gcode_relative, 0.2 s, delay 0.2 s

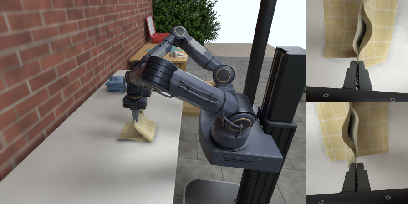R 500 -70 926, 3 2 -100, 100 3 4, 2. L 496 57 922, 4 -1 -100, -100 -2 -4, 2. Base. Camera 231 878 1457, 18 -87 -46, -98 -19 -3

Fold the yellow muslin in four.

T1 G91 G1 X8.6 Y0.0 Z-7.4 A0.0 B2.5 C0.0 S0.0
T2 G91 G1 X8.7 Y0.0 Z-6.2 A0.0 B2.5 C0.0 S0.0
